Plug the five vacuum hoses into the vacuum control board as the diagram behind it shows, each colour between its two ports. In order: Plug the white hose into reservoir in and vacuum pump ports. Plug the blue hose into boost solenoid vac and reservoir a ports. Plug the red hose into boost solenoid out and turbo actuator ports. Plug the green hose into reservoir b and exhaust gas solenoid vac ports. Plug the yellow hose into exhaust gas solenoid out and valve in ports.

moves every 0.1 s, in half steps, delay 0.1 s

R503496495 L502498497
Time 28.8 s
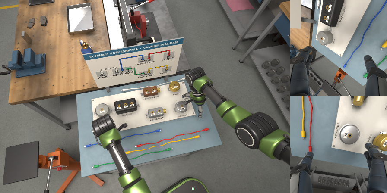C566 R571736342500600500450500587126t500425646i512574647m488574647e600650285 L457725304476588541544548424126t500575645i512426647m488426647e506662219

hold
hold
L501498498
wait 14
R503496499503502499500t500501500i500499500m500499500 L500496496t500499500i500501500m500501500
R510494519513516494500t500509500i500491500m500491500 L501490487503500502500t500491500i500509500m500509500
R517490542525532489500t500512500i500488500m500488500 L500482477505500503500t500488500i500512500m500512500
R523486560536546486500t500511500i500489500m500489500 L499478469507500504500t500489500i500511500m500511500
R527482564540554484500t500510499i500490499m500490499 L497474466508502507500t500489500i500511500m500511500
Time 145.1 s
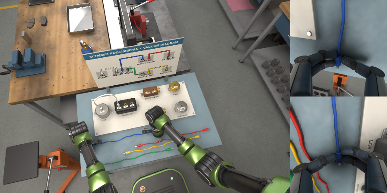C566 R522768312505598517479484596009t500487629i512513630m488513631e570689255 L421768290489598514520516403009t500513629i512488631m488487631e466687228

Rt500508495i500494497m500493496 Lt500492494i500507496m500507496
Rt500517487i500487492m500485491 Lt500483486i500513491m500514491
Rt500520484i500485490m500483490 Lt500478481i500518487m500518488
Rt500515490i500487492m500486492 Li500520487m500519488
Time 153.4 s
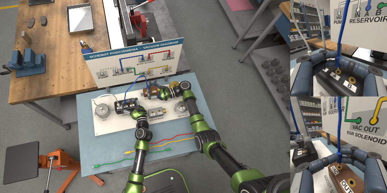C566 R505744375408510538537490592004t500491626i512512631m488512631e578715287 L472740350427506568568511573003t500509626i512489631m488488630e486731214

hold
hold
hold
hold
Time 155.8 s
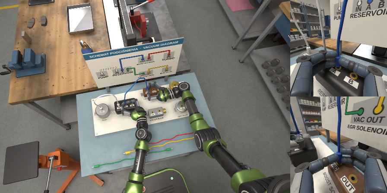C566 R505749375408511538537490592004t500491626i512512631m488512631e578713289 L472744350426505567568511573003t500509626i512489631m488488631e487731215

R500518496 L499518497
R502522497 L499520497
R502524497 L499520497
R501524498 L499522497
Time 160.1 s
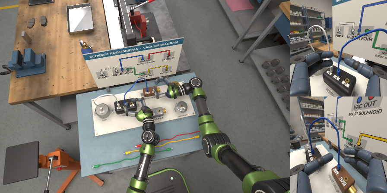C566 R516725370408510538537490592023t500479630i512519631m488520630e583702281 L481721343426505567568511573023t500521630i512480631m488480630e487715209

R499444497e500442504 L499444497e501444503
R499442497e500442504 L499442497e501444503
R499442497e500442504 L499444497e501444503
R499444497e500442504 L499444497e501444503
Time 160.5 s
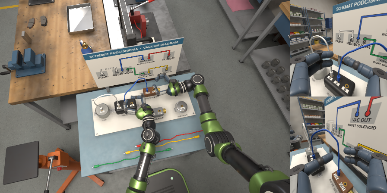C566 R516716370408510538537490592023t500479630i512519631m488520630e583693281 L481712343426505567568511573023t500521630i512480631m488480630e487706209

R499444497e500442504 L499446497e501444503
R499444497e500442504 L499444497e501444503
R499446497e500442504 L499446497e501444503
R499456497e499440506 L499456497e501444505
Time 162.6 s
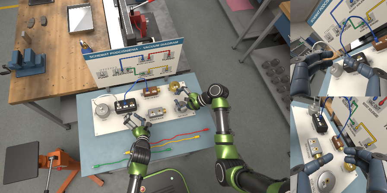C566 R547722348431555547518450585023t500479630i512519631m488520630e588688251 L486719322458512590566571522023t500521630i512480631m488480630e481689184

R586554443500504449500 L511558446447538527500
R585554445497504450500 L510560448444536525500
R587556446493504452500 L508560449440532523500
R587556446490506453500 L507560448439530522500
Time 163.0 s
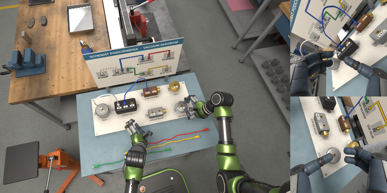C566 R561732339450572549505446584023t500479630i512519631m488520630e589690241 L488729314474533591555582486023t500521630i512480631m488480630e481688181

R587558446489508455500 L504560449436528518500
R586558448488508456500 L504560449435526516500
R586558448485508459500 L506562450434524515500
R586558448483508462500 L506562450433520512500
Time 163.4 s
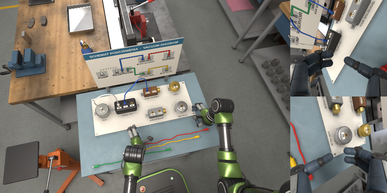C566 R576741331472584546495451587023t500479630i512519631m488520630e589690234 L489740306483560578540577450023t500521630i512480631m488480630e482689185

R584560447482510464500 L505564452431518511500
R581560448480510467500 L505562452431516511500
R575554454480510470500 L505558455437512510500
R566548457482510476500 L504550461443510506500
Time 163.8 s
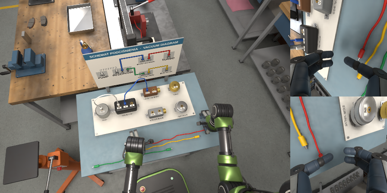C566 R590751323491592538490462592023t500479630i512519631m488520630e588690231 L490751297486584553528555421023t500521630i512480631m488480630e483690196

R552538466486508480500 L503540467456506504500
R538528474489506487500 L502528476466504503500
R523516484493504492500 L500516484
hold
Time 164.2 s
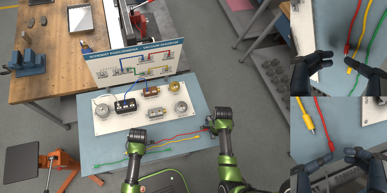C566 R599759317504595529491471595023t500479630i512519631m488519630e588690231 L491759291485594530523532408023t500521630i512480631m488480630e485690206

L499502495496500500500
L499500497
R499498497
hold
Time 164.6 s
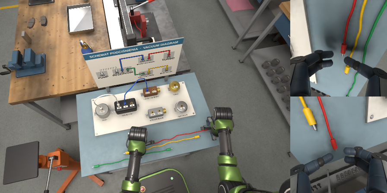C566 R601760316506596528491473596023t500479630i512519631m488519630e588690232 L491760290485596525522528407023t500521630i512480631m488480630e485689208

hold
hold
L498500499
R498498499
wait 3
R487514495494490499500 L513514501492500498500
R474530492488482497500 L523530504483502497500
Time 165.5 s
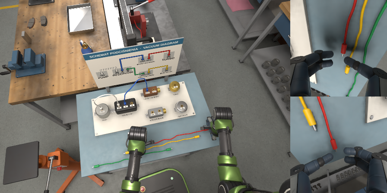C566 R601760316506596528491473596023t500479630i512519631m488519630e588690232 L491760290485596525523528407023t500521630i512480631m488480630e485689208

R473538491485480498500 L524538507481502496500
R478536494488482497500 L518536508484502495500
R489530496489488498500 L509528505489500496500
R493522496494492499500 L504522500
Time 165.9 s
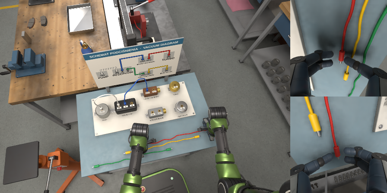C566 R597765315505597522482479596023t500479630i512519631m488519630e589690235 L494765291487598517522519404023t500521630i512480631m488480630e486688215

L501512498497500498500
hold
hold
hold
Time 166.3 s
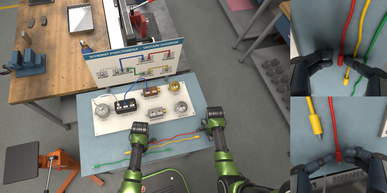C566 R596767314505598519478482596022t500481629i512519631m488519630e589690237 L495768291488598513522516404022t500519629i512480631m488480630e486688218

Rt500498501 Lt500502501
hold
Rt500504501i500495500m500495500 Lt500497501i500505499m500505500
R498502499t500504501
Rt500504501i500495500m500495500 L500504500t500496501i500505500m500505500
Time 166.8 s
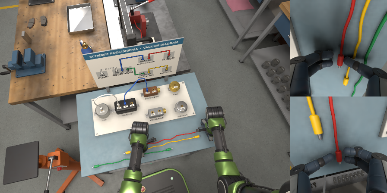C566 R596767314505598519478482596021t500481629i512519631m488519630e589690237 L495768291488598513522515404021t500519628i512481631m488481630e486688218

Rt500504501i500495500m500495500 L500502500t500496501i500505500m500505500
Rt500504501i500495500m500495500 Lt500496501i500505500m500505500
Rt500504501i500495500m500495500 Lt500499501i500505500m500505500
Rt500503498i500497498m500498498 Lt500497498i500503498m500503498
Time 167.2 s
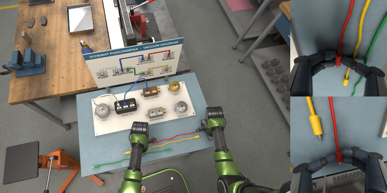C566 R596768315505598519478482596009t500487629i512513631m488513631e589690237 L495768291488598513522515404009t500513629i512487631m488487631e486688218

Rm500498498 Lt500488492i500510494m500510494
Lt500480484i500516489m500516489
Ri500498499 Lt500479483i500517489m500517489
Li500518489m500518489
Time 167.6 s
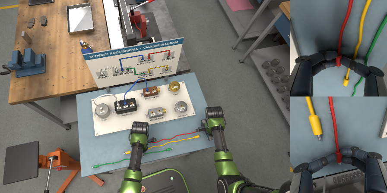C566 R596768315505598519478482596008t500487629i512512630m488512630e589690237 L495768292488598513522516404005t500511627i512489630m488488630e486688218

Lt500484489i500516490m500516490
Rt500502499 Lt500488493i500513493m500513493
hold
hold
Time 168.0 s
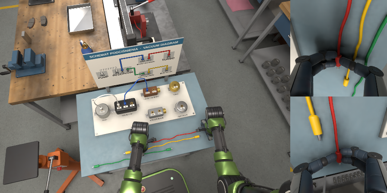C566 R596768315505598519478482596008t500487629i512512630m488512630e589690237 L495768292488598513522516404004t500510625i512488630m488488630e486688218

hold
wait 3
R500480500506498506500 L501482503512498500500
R501460505512496511500 L502464508526496499500
R508434518518496517500t500503499 L508440518543494497500
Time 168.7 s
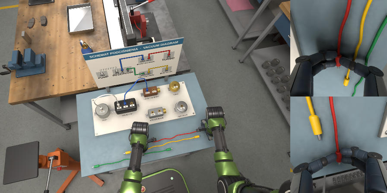C566 R596767315503598520478481596008t500488628i512512631m488512630e589690236 L495767292488598516523518404004t500510626i512488630m488489630e486688218

R512418530523496525500i500497499 L513422529556492495500
R521406544527496529500t500503498i500496498m500497499 L523410544563488495500
R523404555529496533500t500504498 L530406556567486492500t500485490i500515491m500515491
R526402566532496532500m500496499 L537404568568482491500t500483488i500517489m500517489
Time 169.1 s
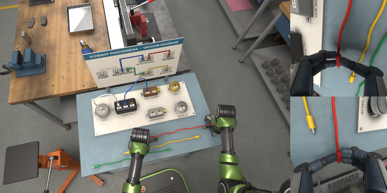C566 R598754320489594532480466592007t500488628i512512631m488512630e589690233 L497755298489589544528545415004t500510626i512488630m488489630e485690205

R526404571537498533500t500505498i500495497m500496498 L538406573567482488500t500481486i500519488m500518488
R523410569536500530500i500494497m500495498 L537412572561484478500
R518418564534500529500t500505497 L533422567556490468500
R511426557530502529500t500506497i500493496m500494497 L527430562550496457500
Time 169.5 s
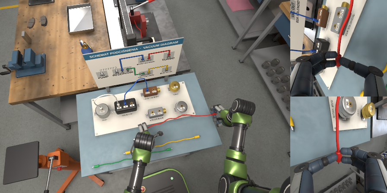C566 R602739332473583549487446583006t500489628i512512631m488512630e589690236 L503740311490570571540568439004t500509626i512488631m488488630e484690198

R506432554525504528500 L521436559547502451500
R499434553518504529500t500506497i500492495m500493496 L517440558548504449500
R494436554514504531500 L516440560548504449500
R490436557513506533500t500507497i500491495m500492496 L515440562550500450500
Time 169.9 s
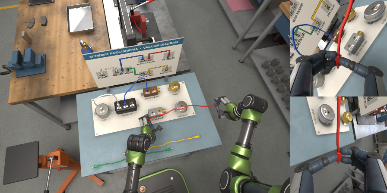C566 R602728342462571560498435576005t500490627i512512631m488512631e592690241 L508729321506550587558569457004t500509626i512488631m488488630e483690195

R484436555514508536500i500491494m500492495 L516438565550496450500
R478436554514508540500t500508496i500490494m500491495 L515438566551490451500
R470434556512510544500 L514438568551484451500
R460434558507508548500i500489493m500490494 L513438570549478452500
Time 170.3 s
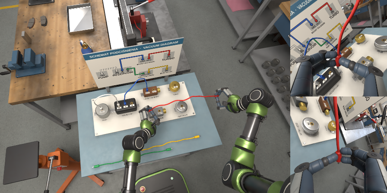C566 R599717351451557566514431571005t500490627i512512631m488512631e595689248 L511719333513522597577559476004t500509626i512488631m488488630e483690196

R452434560500508551500t500509495 L512438572545470454500
R439434562493504556500 L513438577539462456500
R429436563486502559500 L514440580533456459500
R419438564481500561500t500510495i500488492m500489493 L516442583522450462500
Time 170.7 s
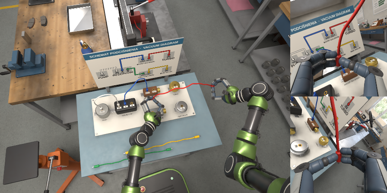C566 R591707361440542568536438570005t500490627i512512631m488512631e598687255 L513708345499495600592540503004t500509626i512488631m488488630e484690203

R413442563479496560500 L518444584514444464500
R407446561474492557500t500511494i500487491m500488492 L523446585507442465500
R403452559471486555500 L524450583505440464500
R402458557472486553500 L526456582501440466500
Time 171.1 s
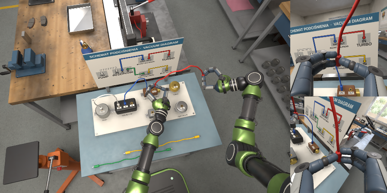C566 R577697372427528562551462577005t500490627i512512631m488512631e600683267 L515699359467490594592520534004t500509626i512488631m488488630e489688217

R400466553473488551500t500512493i500486490m500487491 L528462579498438467500
R405474549476494546500 L529468574490438473500
R413482542479498541500i500485490m500486491 L525476565483442478500
R438488527486500529500t500513492i500484489m500485490 L517482542483460486500
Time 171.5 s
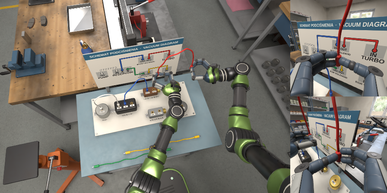C566 R561692381417516554553489584005t500490627i512512631m488512631e599677280 L519694373437500577577506563004t500509626i512488631m488488630e502679238

hold
L503494502493492496500
Rt500514491i500483488m500484489 Lt500484489i500517490m500517490
L498496496t500487492i500514492m500514492
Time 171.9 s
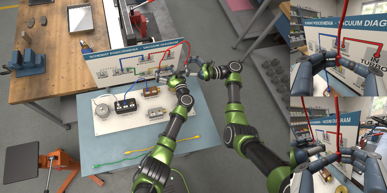C566 R555691384416510553554499584005t500490627i512512631m488512631e597675284 L521693376427508568569507572004t500509626i512488631m488488630e510671249

hold
Rt500515490i500482487m500483488
hold
hold
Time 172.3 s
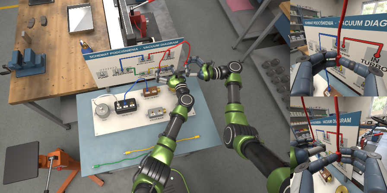C566 R555691384416510554554499584005t500490627i512512631m488512631e597675284 L520693377427508568568507573004t500510626i512488631m488488631e510670250

Rt500516489i500481486m500482487
L497496494
hold
Rt500517488i500480485m500481486 L498496496
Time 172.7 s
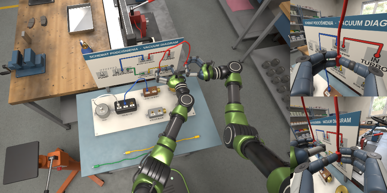C566 R555691384416510554554499584005t500490627i512512631m488512631e597675284 L520693376427508568568507572004t500510626i512488631m488488631e510670250

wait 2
R498500496t500518488i500479484m500480485 L498500496
R498508496e501508503 L498508496e501506505
R498520496e501522503 L498520496e501520505
R498536496e501538503 L498536496e501536505
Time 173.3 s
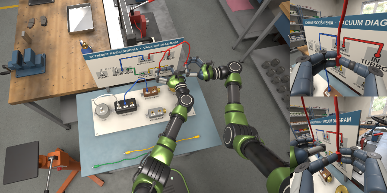C566 R555692384416510554554499584005t500490627i512512631m488512631e597675284 L520694376427508568568507573004t500510626i512488631m488488631e510671250

R499550497e500548504 L499550497e503544506
R499562497e501552505 L499562497e503548506
R499564497e501552505 L499564497e503550506
R499560497e500552504 L498560496e503550506
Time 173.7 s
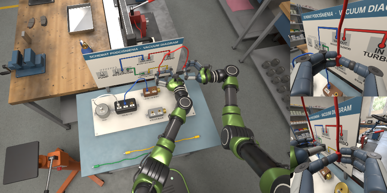C566 R555701384416510554554499584005t500490627i512512631m488512631e597682284 L520702376427508568568508573004t500510626i512488631m488488631e510677250

R499554497e500552504 L498554496e501550505
R498552496e500552504 L498554496e501550505
R498550496e501552503 L498552496e501552505
R498552496e501554503 L499552497e501552505
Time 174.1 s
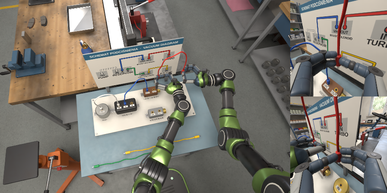C566 R555710384416510554554499584005t500490627i512512631m488512631e597691284 L520712376427508568568507573004t500510626i512488631m488488631e510686250

R499554497e501554503 L499552497e502552504
R499556497e501554503 L499554497e502552504
R499554497t500517489i500479483m500480484e500554504 L498554496e502552504
R499552497e501554503 L498554496e502552504
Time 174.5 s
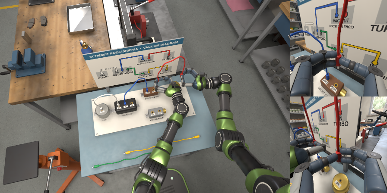C566 R555719384416510554554499584005t500490627i512512631m488512631e597700284 L520721377427508568568507573004t500510626i512488631m488488631e510695250

R499552497e501554503 L498554496e502552504
R499552497e501554503 L498554496e502552504
R499554497e501554503 L498552496e502552504
R498552496e501554503 L499552497e502552504
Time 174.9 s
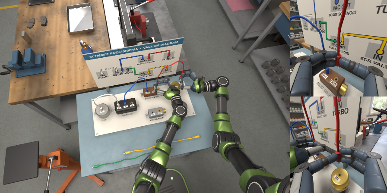C566 R555728384416510554554499584005t500490627i512511631m488512631e597709284 L520730376427508568568507573004t500510626i512488631m488488631e510704250

R498548496e501554503 L499548497e501554503
R498540496e499556502 L499540497e502556501
R499528497e499542502 L498526496e500542500
L498514496
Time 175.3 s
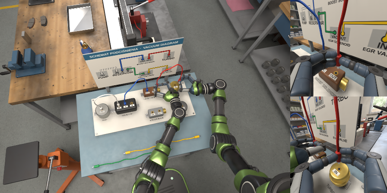C566 R555736384416510554554499584005t500490627i512511631m488512631e597718284 L520738377427508568568507572004t500510626i512488631m488488631e510713250

hold
Rt500517491
hold
hold
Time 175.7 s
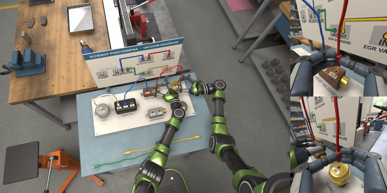C566 R555737384416510554554499584005t500490628i512511631m488511631e597721284 L520739376427508568568507572004t500510626i512488631m488488631e510717250

R486516501501500491500 L488512500502498501500
R475530504500500484500 L478524501
R472536505499500481500 L476532502
R479532504498500483500 L481528501503500499500
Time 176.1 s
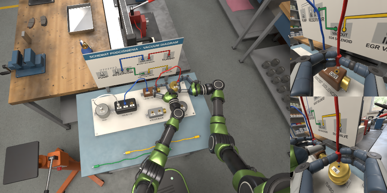C566 R553740384417514553554496584004t500490628i512511631m488512631e596721284 L518741377427508567568507573004t500510626i512488631m488488631e510716250

R487520502500500488500 L489518498
hold
hold
hold
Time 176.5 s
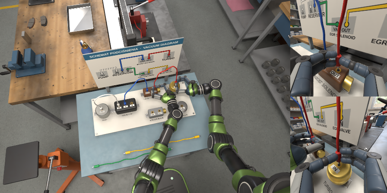C566 R551744385418519553553493584005t500490628i512511631m488512631e595720285 L517744377427507568568506573004t500510626i512488631m488488631e509716251

Ri500479482m500479483
hold
L498498499
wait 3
R500504496 L499502497
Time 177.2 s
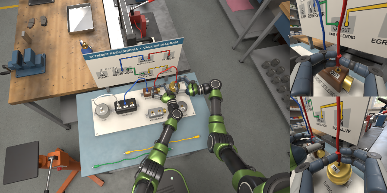C566 R551744385418519553553493584005t500490628i512511631m488511631e595720285 L517745377427507568568506573004t500510626i512488631m488488631e509715252

R502508497499498502500 L499508497502500501500
R502512497 L499512497
R498510499 L498512499
R496510500 L496510500
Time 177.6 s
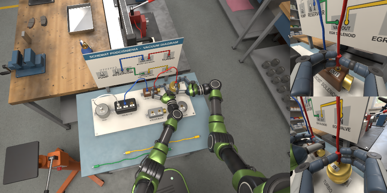C566 R551746385417519553553494585005t500490628i512511631m488511631e596720286 L517746378427506568568506573004t500510626i512488631m488488631e510715252

R494510499 L496510500
R497512498 L497510498
R498514496 L498510496
L499508497
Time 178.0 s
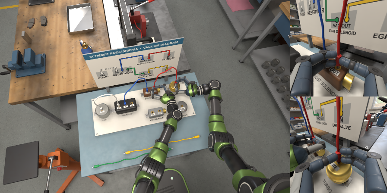C566 R551747385417519553552494585005t500490628i512511631m488512630e596719286 L516748378427506568568506573004t500510626i512488631m488488631e510714254

Lt500485489i500516490m500516490
Lt500483488i500517489m500517489
Lt500481485i500519487m500519487
hold
Rt500516491i500478481m500479482
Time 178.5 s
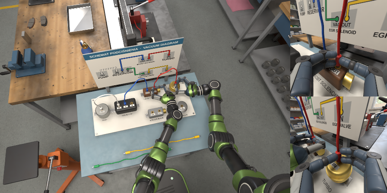C566 R551748385417519553552493585005t500490628i512511631m488512630e596719287 L516748378427506568568506573004t500509626i512488631m488488631e510713254

hold
R498508496 L498506496
R498514496 L498510496
R498518496 L498516496
R498522496 L499518497
R498524496 L499520497
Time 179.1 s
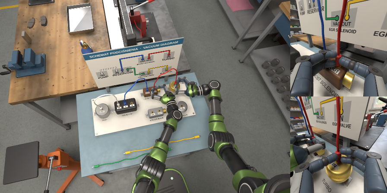C566 R551748385417518553552493585005t500490628i512511631m488511630e596719287 L516749378427506568568506573004t500509626i512488631m488488631e511713255

R498526496 L498522496
R498522499t500520482i500481487m500481488 L498522496
hold
hold
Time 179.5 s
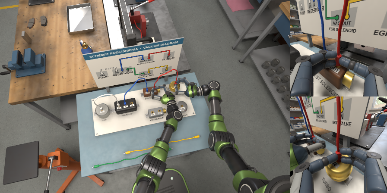C566 R551749385417518553552493585005t500490627i512511631m488512631e596718288 L517749378427505568568506573004t500509626i512488631m488488631e511711256

hold
hold
R498522499 L497524498489500498500
R498526499 L498520499484500500500
